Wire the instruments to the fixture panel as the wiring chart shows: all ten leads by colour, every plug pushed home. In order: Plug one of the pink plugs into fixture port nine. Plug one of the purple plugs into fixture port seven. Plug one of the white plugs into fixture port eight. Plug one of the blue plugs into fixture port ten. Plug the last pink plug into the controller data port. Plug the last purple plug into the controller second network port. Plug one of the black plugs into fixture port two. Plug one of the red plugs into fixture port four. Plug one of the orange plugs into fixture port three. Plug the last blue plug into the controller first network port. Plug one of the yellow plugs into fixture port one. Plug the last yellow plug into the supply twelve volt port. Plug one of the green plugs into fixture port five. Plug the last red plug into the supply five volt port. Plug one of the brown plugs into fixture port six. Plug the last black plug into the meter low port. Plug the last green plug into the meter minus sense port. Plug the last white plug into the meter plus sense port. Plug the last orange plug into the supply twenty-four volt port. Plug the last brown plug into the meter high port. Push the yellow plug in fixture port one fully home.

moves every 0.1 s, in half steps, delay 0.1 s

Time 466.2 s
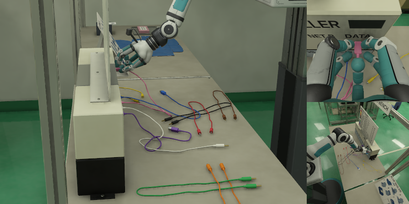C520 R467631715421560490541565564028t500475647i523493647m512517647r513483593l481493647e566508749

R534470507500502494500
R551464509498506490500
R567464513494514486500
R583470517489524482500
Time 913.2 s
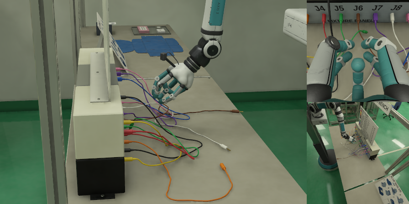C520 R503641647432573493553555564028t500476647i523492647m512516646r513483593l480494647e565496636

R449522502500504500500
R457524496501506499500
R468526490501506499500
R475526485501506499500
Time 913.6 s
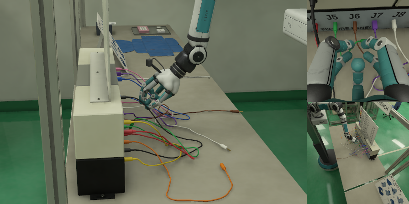C520 R493646647433574495555555563028t500476647i523492647m512516646r513483593l480494647e560501633

R481528485
R483526486500504500500
R490522490
R494518492
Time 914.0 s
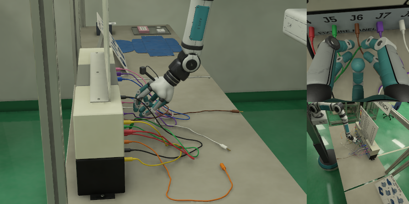C520 R489652644433574498558554561028t500476647i523492647m512516646r513483593l480494647e556508630

R497518494
R500518494
R501514496
R500508497
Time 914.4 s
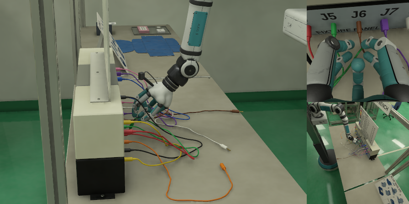C520 R488657643433574498558554561028t500476647i523492647m512516646r513483593l480494647e555512629

hold
R501500499
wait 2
R501500499
R500502500
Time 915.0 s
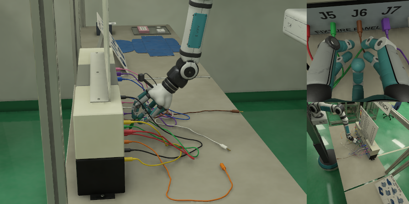C520 R488658643433574498558554561028t500476647i523492647m512516646r513483593l480494647e554514629

hold
hold
hold
Rm495493499l508502499
Rm493491496l512504495
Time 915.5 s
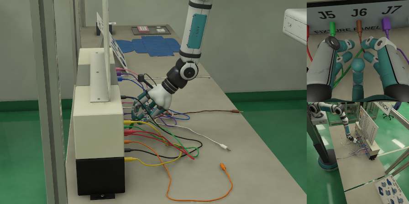C520 R488658643433574498558554561027t500476647i523492647m511515646r513483593l482494647e554514629

Rm493490495l512504494
Rm492490494l512504494
Rm493491494l511503494
Rm493491494l510503495
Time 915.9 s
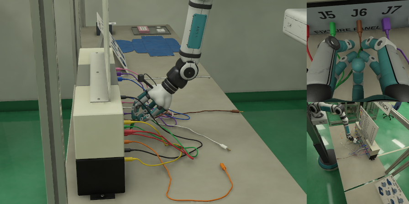C520 R488658643433574498558554561021t500476647i523492647m506507643r513483593l492497642e554514629

Rm492491493l511504494
Rm491491493l511505493
Rl511505493
hold
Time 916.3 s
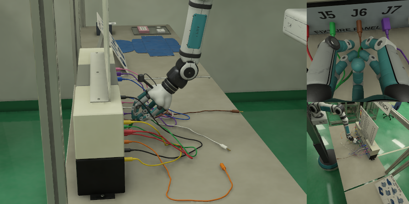C520 R488658643433574498558554561021t500476647i523492647m508505644r513483593l494496643e554514629

Rm490491492l511506492
hold
R503496500
R503492500
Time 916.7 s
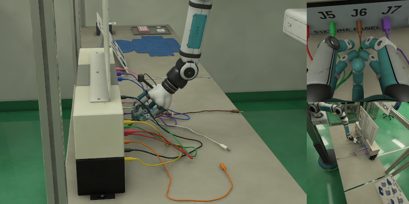C520 R488658643433574498558554561021t500476647i523492647m508505644r513483593l494496643e554514629

R504488501
R504480504
R507472507
R507466507
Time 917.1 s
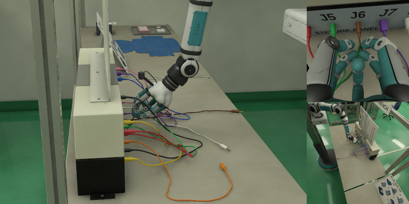C520 R488654644433574498558554561021t500476647i523492647m508505644r513483593l494496643e555510630

R509466505
R512464505
R514464505500498500500
R514460505500496500500
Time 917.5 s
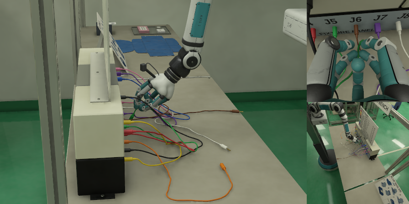C520 R490648645433574498558554561021t500476647i523492647m508505644r513483593l494496643e557505630

R516462504
R523468502500498500500
R533476500500496500500
R541484497
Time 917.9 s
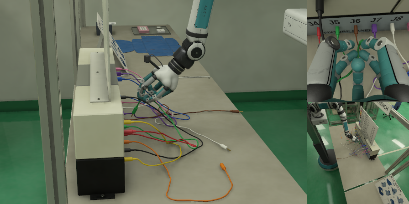C520 R495640646433574496556554563021t500476647i523492647m508505644r513483593l494496643e561496632

R547492497
R551498495
R549502494
R548508495
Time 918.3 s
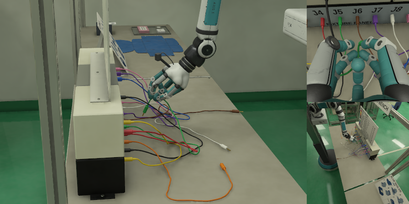C520 R504640646433574496556554563021t500476647i523492647m508505644r513483593l494496643e564494634

R545516495
R545524495
R542528498
R540528499
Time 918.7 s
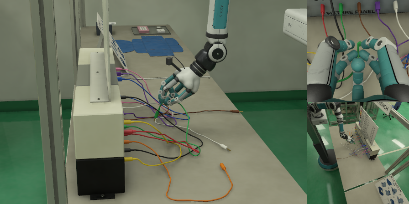C520 R513644645433574496556554563021t500476647i523492647m508505644r513483593l494496643e566496638

R538526497
R530518497
R520512499
hold
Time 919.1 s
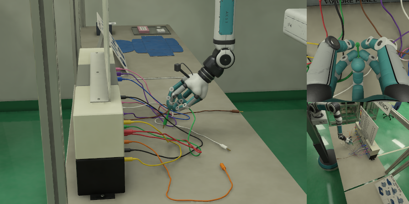C520 R521650645433574496556554563021t500476647i523492647m508505644r513483593l494496643e568501642

R504500498
hold
hold
hold
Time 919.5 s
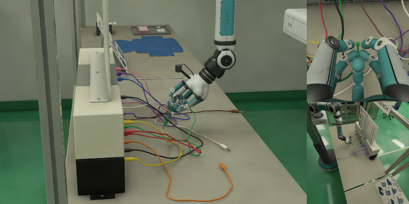C520 R521650645433574496556554563021t500476647i523492647m508505644r513483593l494496643e568502643

R506506497
R510516495
R515526495
R518530495
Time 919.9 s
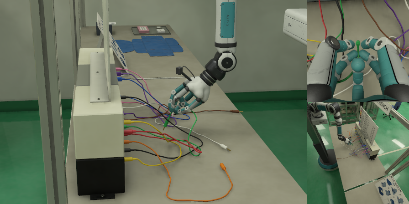C520 R522652644433574495556554563021t500476647i523492647m508505644r513483593l494496643e568504643

R521532495
R521530498500498500500
R523530499500496500500
R526528502500494500500
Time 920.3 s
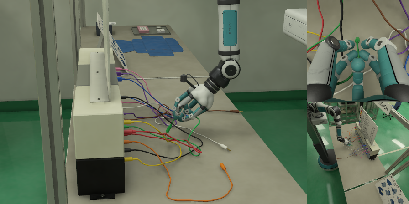C520 R527661644433574494555554564021t500476647i523492647m508505644r513483593l495496643e569512647

R524526503500494500500
R524524503500496500500m489491492
R524522503500496500500
R524518503500496500500
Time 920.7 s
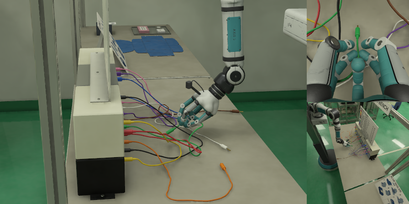C520 R531666645434574492553554565020t500476647i523492647m508505644r513483593l494496643e572517650

R523516505500496500500
R521516503500496500500m489491491
R517512502
R513508501500498500500
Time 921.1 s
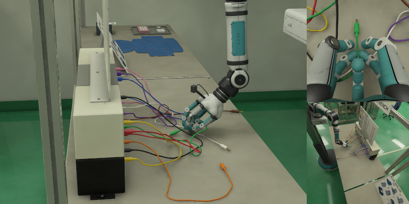C520 R536670646434574490551554567020t500476647i523492647m508504644r513483593l494495643e576522654

R507504501
hold
R501498499
hold
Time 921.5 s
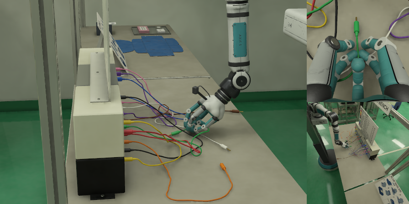C520 R537671646434574490550554567020t500476647i523492647m508504644r513483593l494495643e577522655

hold
Rm501508503l492500504
Rm502509502l490500503
Rm503509502
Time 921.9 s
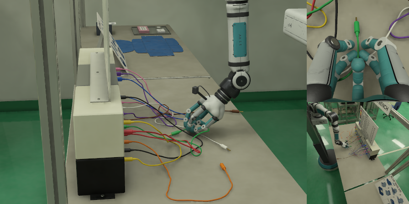C520 R537671646434574490550554567021t500476647i523492647m507507645r513483593l492496644e577522655

Rm504507502l491498502
hold
hold
Rm501501500
